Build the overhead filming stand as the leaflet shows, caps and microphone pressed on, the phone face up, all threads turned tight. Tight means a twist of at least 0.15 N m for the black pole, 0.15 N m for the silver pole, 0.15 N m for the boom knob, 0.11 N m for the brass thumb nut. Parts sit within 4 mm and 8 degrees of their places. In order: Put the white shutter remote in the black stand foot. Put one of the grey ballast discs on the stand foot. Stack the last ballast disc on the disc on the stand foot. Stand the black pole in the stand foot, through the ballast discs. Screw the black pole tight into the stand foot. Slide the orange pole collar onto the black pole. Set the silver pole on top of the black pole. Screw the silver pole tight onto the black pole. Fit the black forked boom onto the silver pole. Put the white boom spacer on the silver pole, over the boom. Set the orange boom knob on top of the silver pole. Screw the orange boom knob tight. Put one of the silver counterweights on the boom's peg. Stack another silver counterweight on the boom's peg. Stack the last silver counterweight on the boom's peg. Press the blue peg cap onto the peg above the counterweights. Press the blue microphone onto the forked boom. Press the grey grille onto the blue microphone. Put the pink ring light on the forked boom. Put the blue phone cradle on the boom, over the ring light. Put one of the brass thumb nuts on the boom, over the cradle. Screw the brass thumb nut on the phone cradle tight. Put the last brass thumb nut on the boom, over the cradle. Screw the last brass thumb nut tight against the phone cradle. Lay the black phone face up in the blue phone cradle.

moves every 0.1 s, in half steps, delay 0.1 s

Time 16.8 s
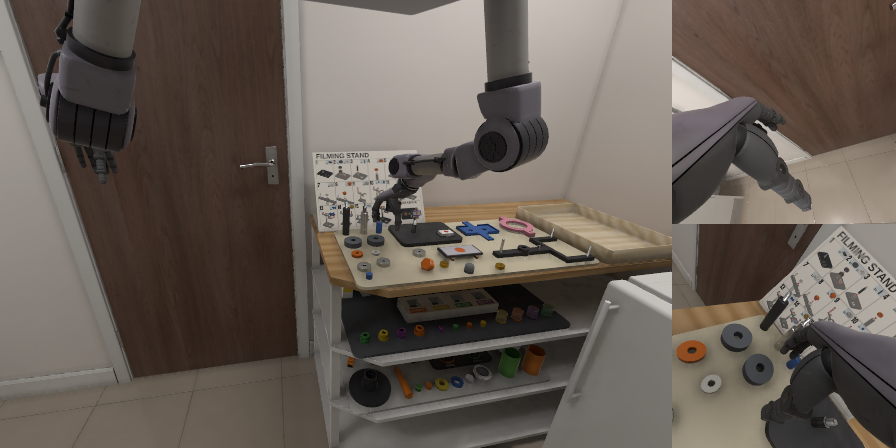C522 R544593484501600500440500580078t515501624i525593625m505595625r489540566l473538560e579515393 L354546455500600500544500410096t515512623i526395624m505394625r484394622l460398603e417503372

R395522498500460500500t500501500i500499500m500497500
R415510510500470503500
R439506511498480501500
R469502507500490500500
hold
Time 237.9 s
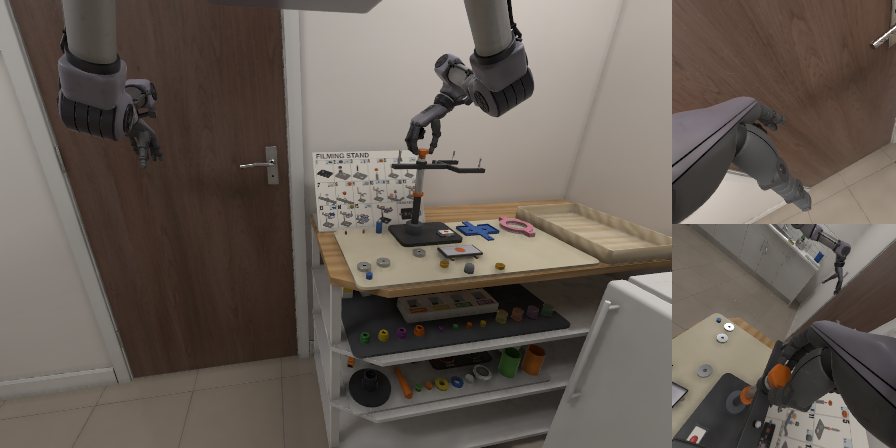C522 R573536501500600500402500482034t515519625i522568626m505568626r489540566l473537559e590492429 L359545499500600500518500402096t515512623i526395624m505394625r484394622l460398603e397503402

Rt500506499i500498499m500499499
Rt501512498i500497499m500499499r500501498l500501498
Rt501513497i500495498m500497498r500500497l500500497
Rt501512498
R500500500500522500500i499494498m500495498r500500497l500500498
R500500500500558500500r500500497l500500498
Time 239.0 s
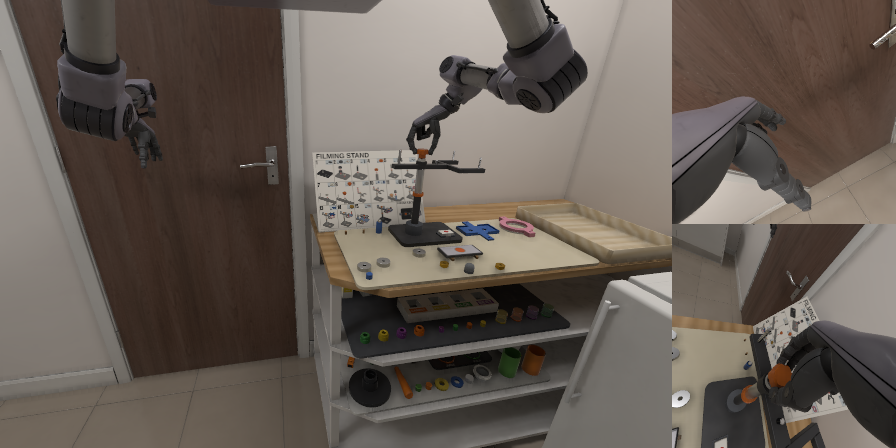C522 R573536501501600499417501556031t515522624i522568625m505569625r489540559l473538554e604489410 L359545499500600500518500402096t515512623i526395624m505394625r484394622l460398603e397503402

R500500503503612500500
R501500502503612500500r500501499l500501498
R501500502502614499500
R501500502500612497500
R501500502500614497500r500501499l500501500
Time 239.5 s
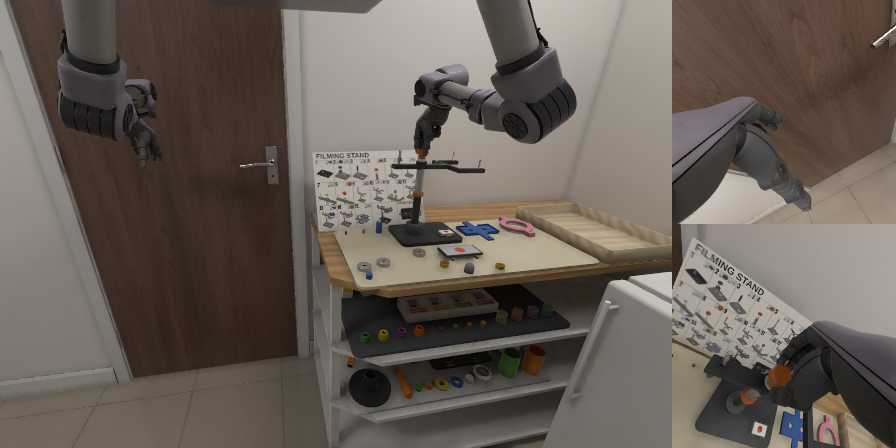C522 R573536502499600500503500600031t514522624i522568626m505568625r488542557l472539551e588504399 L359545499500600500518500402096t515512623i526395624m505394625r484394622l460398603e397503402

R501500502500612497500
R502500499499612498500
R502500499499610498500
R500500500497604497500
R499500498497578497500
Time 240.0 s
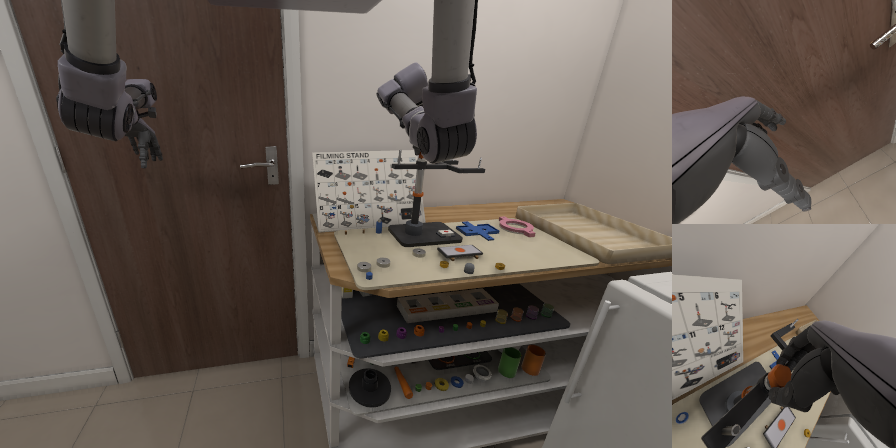C522 R573536502499600501591501542031t514522624i522568626m505568625r488543556l472540551e551514415 L359545499500600500518500402096t515512623i526395624m505394625r484394622l460398603e397503402

R499498498499538498500
Rt503512497
hold
hold
Rt501506499i500496499m500497499
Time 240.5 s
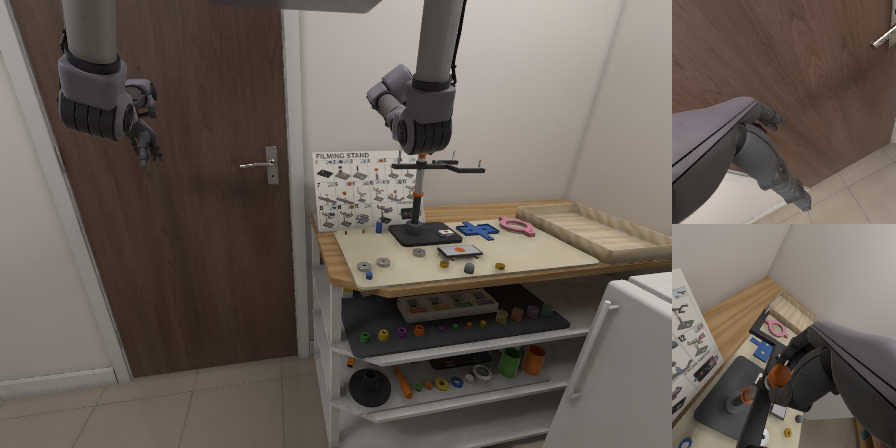C522 R573536502500600500598500517031t515522624i522568626m505569625r488543556l472540551e549513419 L359545499500600500518500402096t515512623i526395624m505394625r484394622l460398603e397503402

R500500500500492500500t499500500i500499500m500499500
R498500501500462500500t499499500i500501500m500501500
R497500500500426500500
R499500498500404500500t500499500i500501500m500501500
R500500500500392500500i500501500m500501500
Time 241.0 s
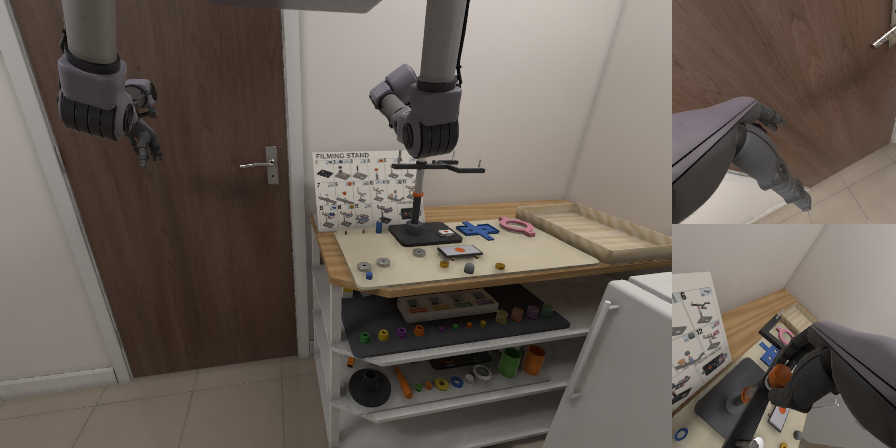C522 R573536502500600500590500543034t515521624i523570626m505570626r488543556l472540551e552514413 L359545499500600500518500402096t515512623i526395624m505394625r484394622l460398603e397503402

R500500500500388500500t500495500i500504500m500505500
R499498498501388502500
R499498498500388503500t500497500m500503500r500499502l500499501
R499498498500390503500t500501500i500502500r500499505l500499504
R499498498500390503500r500497506l501498505
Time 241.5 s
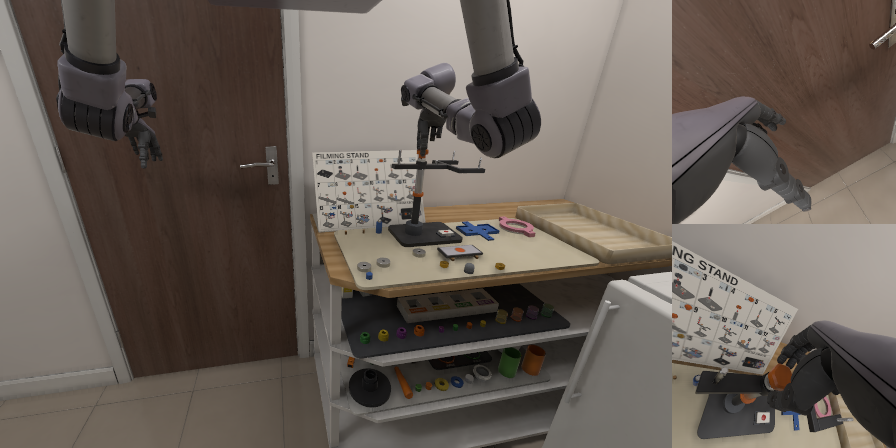C522 R573536502501600499512501599043t514516624i523574626m505575626r488543556l472540551e583507399 L359546499500600500518500402096t515512623i526395624m505394625r484394622l460398603e397503402

R500500497500388503500i500501499r500498506l501498506
R502500499500388503500r500499505l500499504
R503498500500388503500r500500504l500500503
R503496500500386503500
R501496502500390503500l500500501
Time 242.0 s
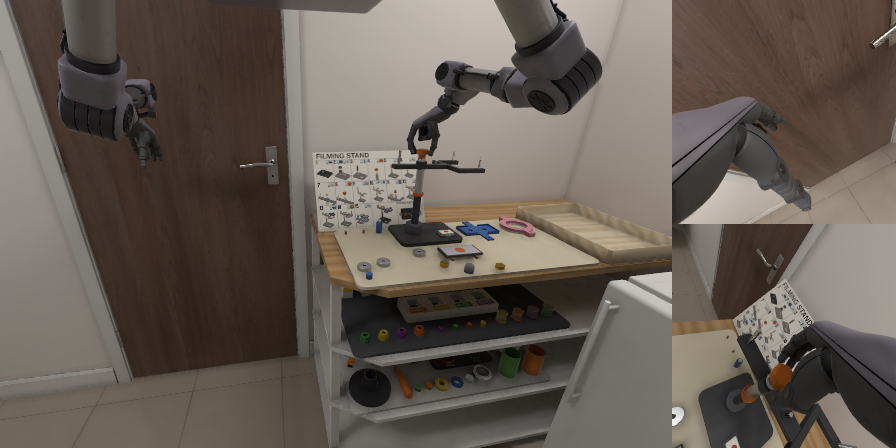C522 R573537501502600500416501554042t515518624i523575625m505575626r489540565l473538559e603489412 L359545499500600500518500402096t515512623i526395624m505394625r484394622l460398603e397503402

R500498500500396503500
R500498500497406503500
R499498498496442501500
hold
R502500499499496498500
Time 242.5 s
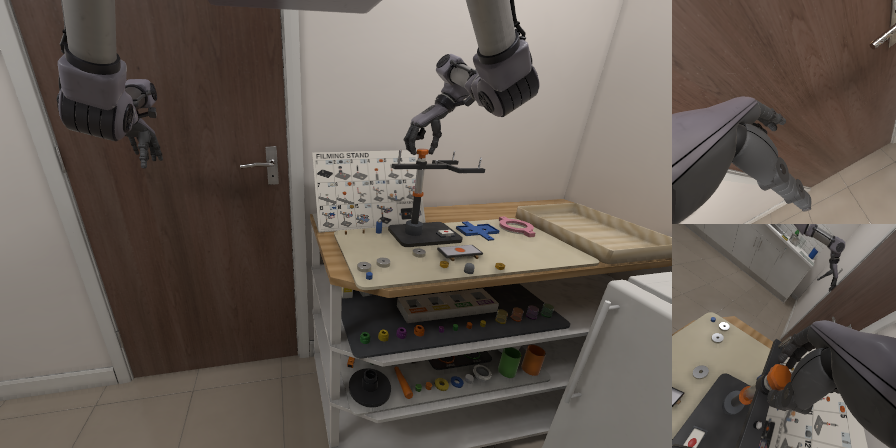C522 R572536501499600500402499482042t515518624i523575625m505575626r489540566l473538559e591492429 L359545499500600500518500402096t515512623i526395624m505394625r484394622l460398603e397503402

hold
Rt500502500i500499500m500498500
Rt500505500i500496500m500494500
hold
Rt500505500i500496500m500494500
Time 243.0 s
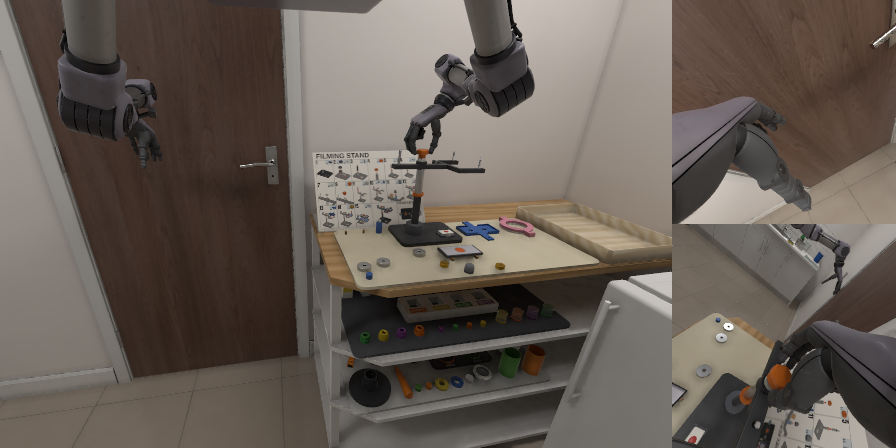C522 R573536501500600500402500482037t515520624i523573625m505571626r489540566l473538559e591492429 L359545499500600500518500402096t515512623i526395624m505394625r484394622l460398603e397503402

Rt501499500i500496500m500494500
Rm500499500
Ri500496500m500500499
Ri500496500
Rt500501500i500501500m500498499
Rt500506499i500499499m500496499
R502500499t500508499i500498499m500495499r500500497l500500497
Rt500508499m500495499
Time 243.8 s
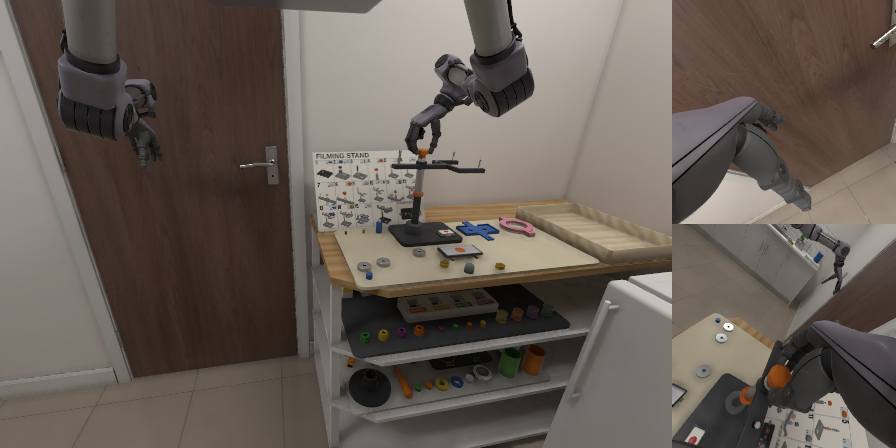C522 R573536501500600500402500482033t515520624i522568625m505568625r489540566l473538559e591492429 L359545499500600500518500402096t515512623i526395624m505394625r484394622l460398603e397503402

R500500500500506500500t501508499i500497500r500500497
R500500500500538500500r500500497l500500498
R501502502500574500500m500495498l500500498
R500502500500600500500t501509498i500496499m500495498r500500497l500500498
R500502500500608500500t501509498m500494498r500501497l500500498
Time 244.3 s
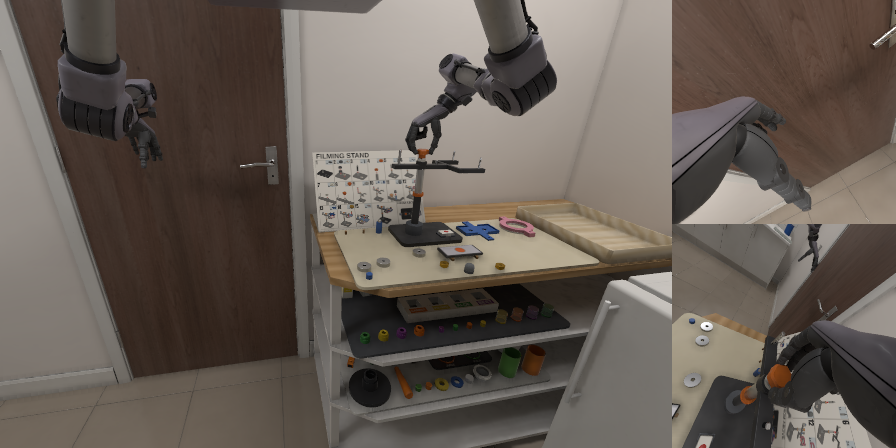C522 R573536501501600499404501528031t515522624i522568625m505568625r489540560l473538555e600490417 L359545499500600500518500402096t515512623i526395624m505394625r484394622l460398603e397503402

R500502500502610499500t501510498i500495499m500493498l500501498
R500500500503614500500r500501498l500501498
R500500500503612500500r500501498l500501498
R498500501503614500500
R500502503502612499500
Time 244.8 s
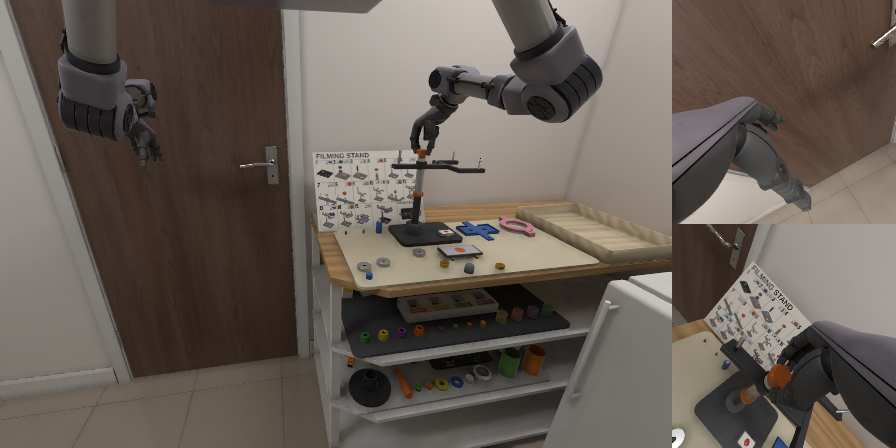C522 R573536502500600499464501593031t515522624i522568625m505568625r488542557l473539552e602493402 L359545499500600500518500402096t515512623i526395624m505394625r484394622l460398603e397503402

R501500502502612499500r500501499l500501499
R500500500502614499500
R500500500499614498500
R500500500499614498500
R500500500499614498500
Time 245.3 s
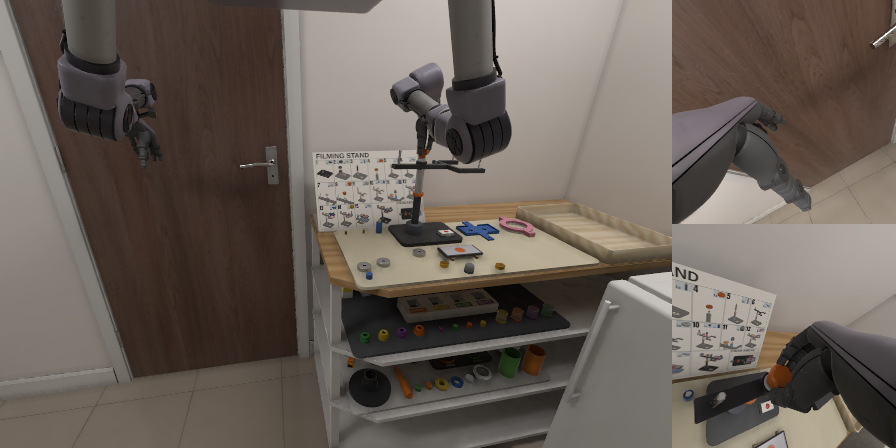C522 R573536502499600500560501580031t515522624i522568625m505567625r488543556l472540551e569512403 L359545499500600500518500402096t515512623i526395624m505394625r484394622l460398603e397503402

R500500500499606498500
R500500500497596497500
R500500500497560497500t503511498
R498500501499522498500
hold
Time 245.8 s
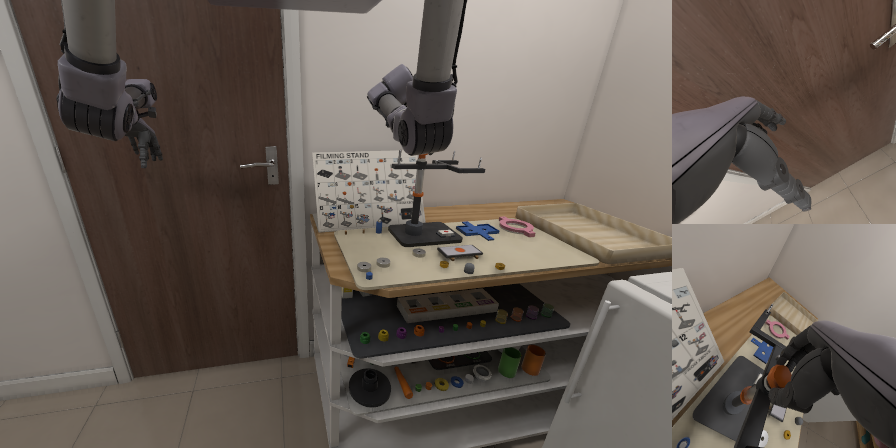C522 R574536502500600500598500518031t515521624i522567625m505567625r488543556l472540551e549513418 L359545499500600500518500402096t515512623i526395624m505394625r484394622l460398603e397503402

hold
Rt502508499i500497499m500495498
R498500501500492500500t501503500i500499500m500498500
R498500501500460500500t500499500i500501500m500501500
R498500501500426500500
R497500500500404500500t500499500i500501500m500501500
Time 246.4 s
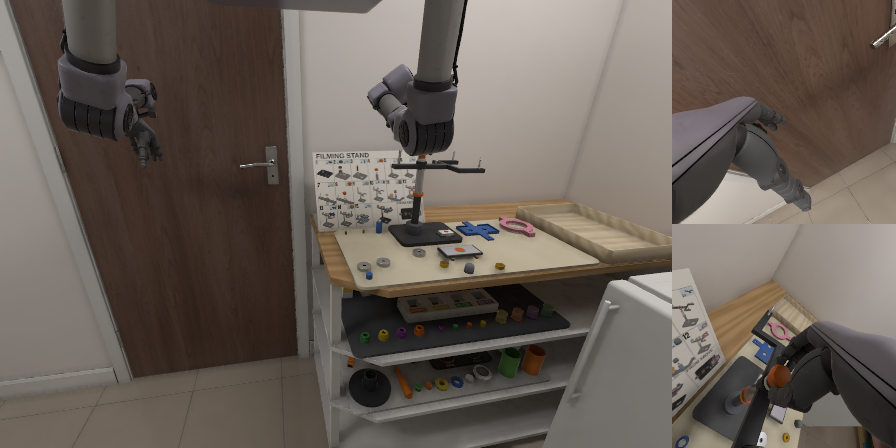C522 R573536502500600500593500536033t515520624i522569625m505569626r488543556l472540551e553514413 L359545499500600500518500402096t515512623i526395624m505394625r484394622l460398603e397503402

R499500498500392500500t500499500i500501500
R499500498501388502500t500497500i500503500m500503500
R499500498501386502500i500503500m500504500
R499498498501388502500
R499498498500386503500t500501500i500503500m500504500r500498504l500499504
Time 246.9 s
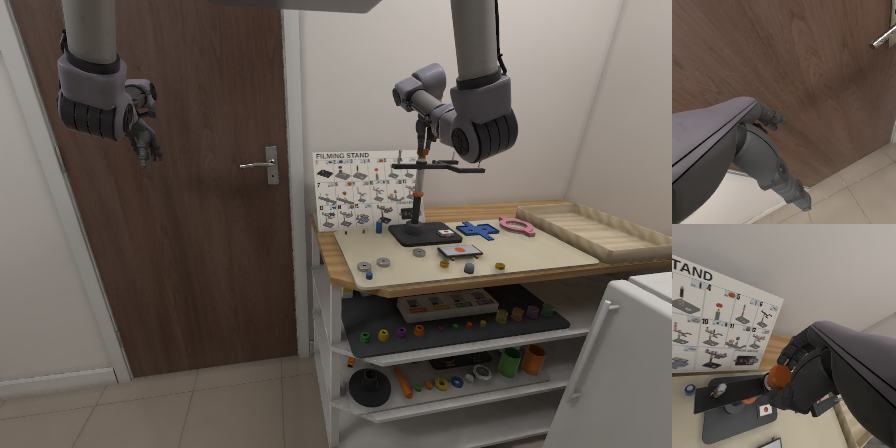C522 R573537502501600500523500597040t515517624i523572625m505572626r488543556l472540551e583507399 L359545499500600500518500402096t515512623i526395624m505394625r484394622l460398603e397503402

R499498498500386503500r500497506l501498505
R500500497500390503500r500498508l501498506
R502500499500390503500i500501500l500499504
R503498500498388501500r500500504l500500503
R503496500498388501500l500500502
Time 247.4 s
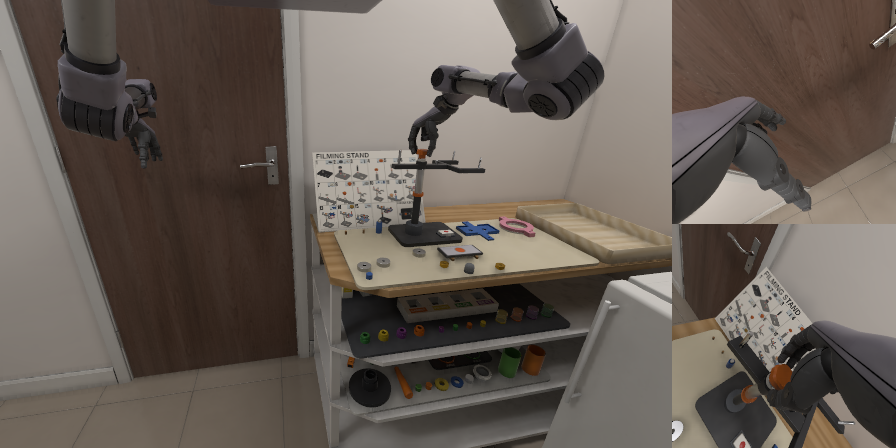C522 R573537501501600500429501570041t515519624i523574625m505575626r489540564l473538557e604489408 L359545499500600500518500402096t515512623i526395624m505394625r484394622l460398603e397503402

R502496499500388503500
R500498500500394503500r500500501l500500501
R499498498498408501500
R499498498497442500500
R500498500497476500500
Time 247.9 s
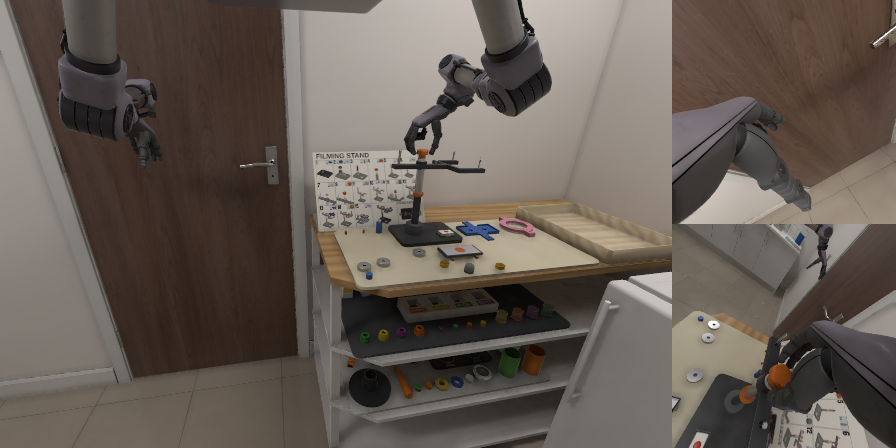C522 R573536501500600501400500493041t515519624i523575625m505575626r489540566l473538559e594492426 L359545499500600500518500402096t515512623i526395624m505394625r484394622l460398603e397503402

R502500499
hold
hold
hold
Rt500503500i500497500m500496500
Rt500505500i500495500m500494500
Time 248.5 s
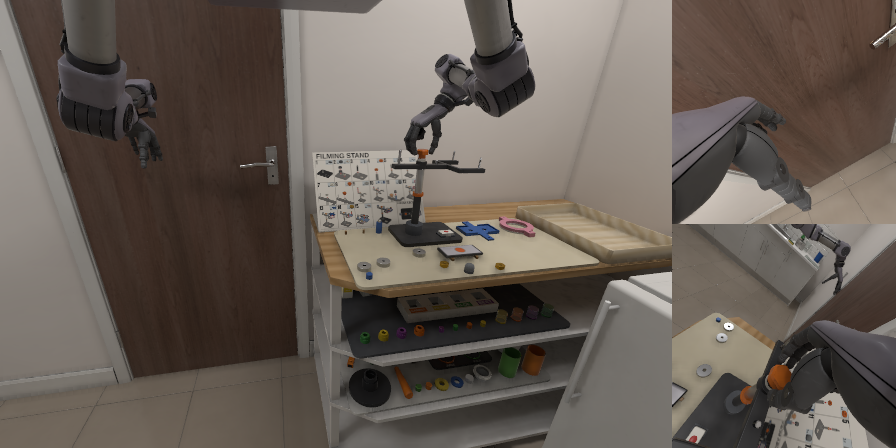C522 R573536501500600500402500482040t515519624i523574625m505575626r489540566l473538559e591492429 L359545499500600500518500402096t515512623i526395624m505394625r484394622l460398603e397503402

hold
Rt500499500i500495500m500494500
Rt500499500i500495500m500494500
Ri500495500m500499499
Rt500506499i500499499m500498498
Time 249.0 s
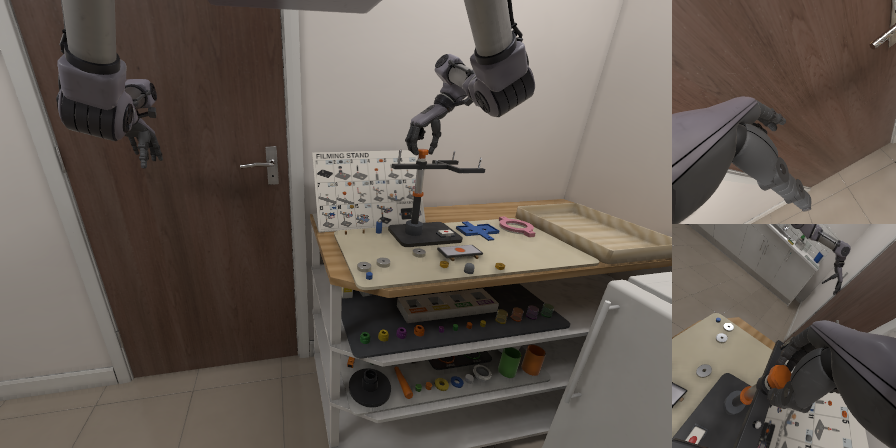C522 R573536501500600500402500482034t515519625i522568626m505568626r489540566l473538559e591492429 L359545499500600500518500402096t515512623i526395624m505394625r484394622l460398603e397503402

Rt500511498i500499499m500497498r500500498l500500498
Ri500498499r500500497
Rm500496499l500500497
R500500500500520500500t501508499i500496499m500495499r500500497
R498500501500558500500r500500497l500500498
R500500500500588500500l500500498
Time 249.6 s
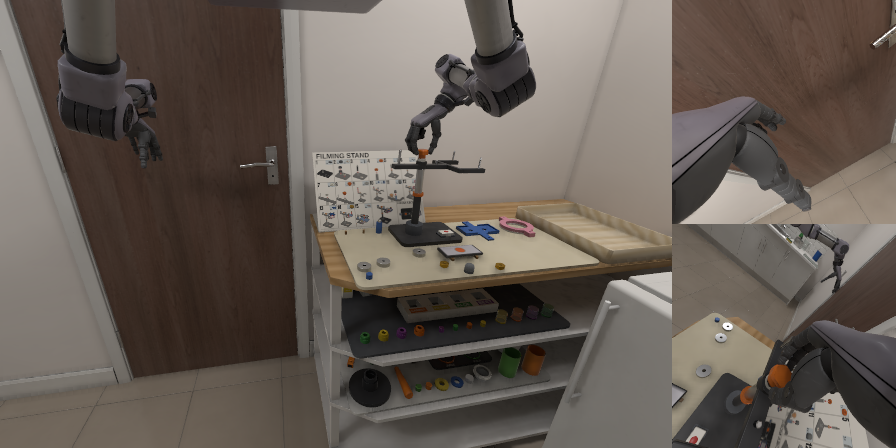C522 R573536501500600500400500493032t515522624i522569625m505569625r489540562l473538556e595492424 L359545499500600500518500402096t515512623i526395624m505394625r484394622l460398603e397503402

R500500500500606500500t501510498i500496499r500500497l500500498
R500502503500610500500t501511498i500495499m500494498l500500498
R498502501503614500500r500501497l500501498
R498500501503612500500i500494499l500501498
R498500501503612500500r500501498l500501498
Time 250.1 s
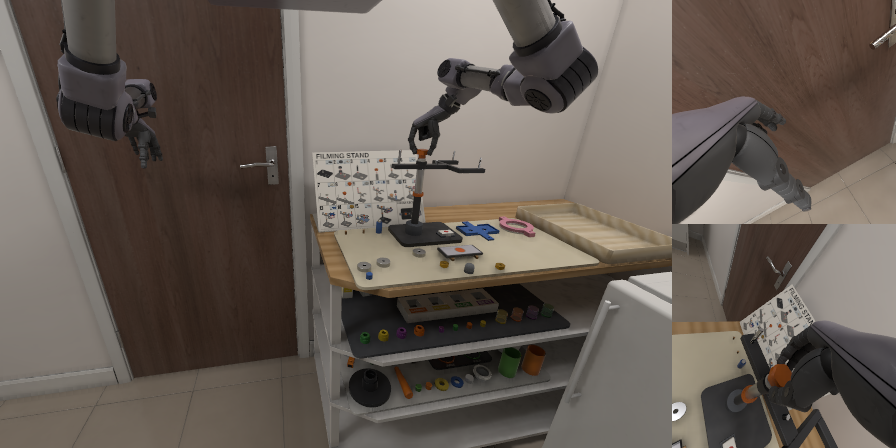C522 R573536501501600499437501578031t515523624i522569625m505569625r488541558l473538553e604491403 L359545499500600500518500402096t515512623i526395624m505394625r484394622l460398603e397503402

R500500503503612500500
R501500502502614499500
R501500502502612499500r500501499l500501499
R501500502500614497500
R501500502499614498500
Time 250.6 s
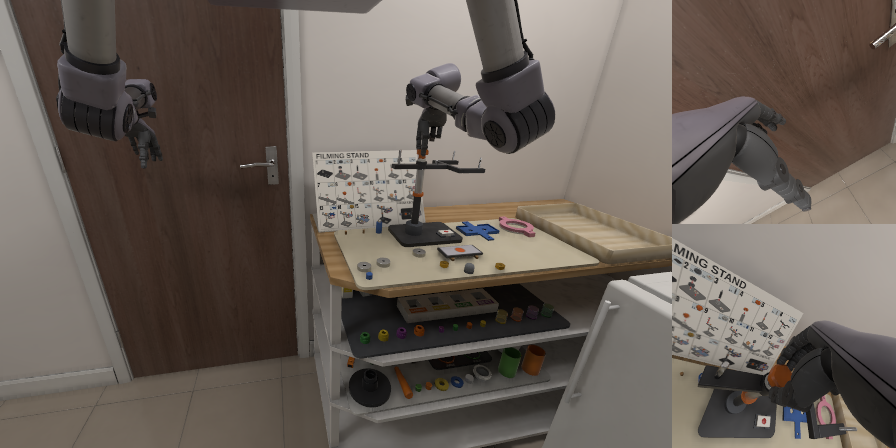C522 R573536502499600500532500595031t515522624i522569625m505568625r488542556l472539551e573511401 L359545499500600500518500402096t515512623i526395624m505394625r484394622l460398603e397503402

R501500502499614498500
R502500499497612497500
R500500500497602497500
R500500500499576496500
R499500498500538497500
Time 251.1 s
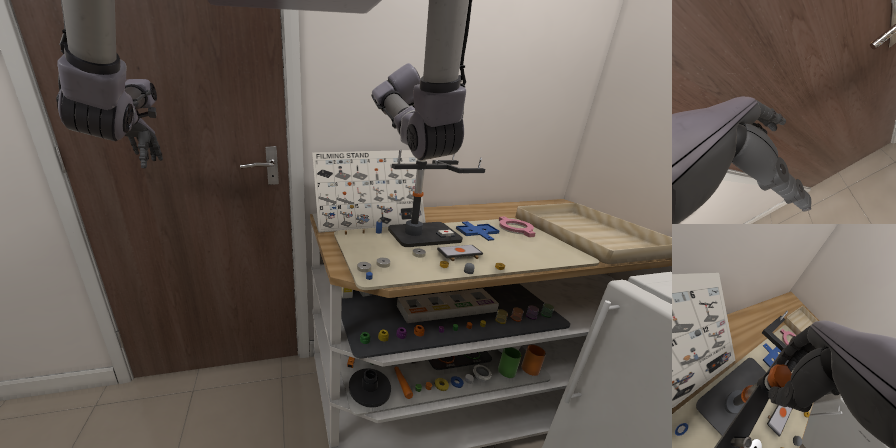C522 R573536502499600500596501527031t515522624i522568625m505568625r488542556l472540551e550513418 L359545499500600500518500402096t515512623i526395624m505394625r484394622l460398603e397503402

hold
hold
hold
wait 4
Rt501506499i500497499m500497499
R499500498498494501500t500499500i500499500m500499500
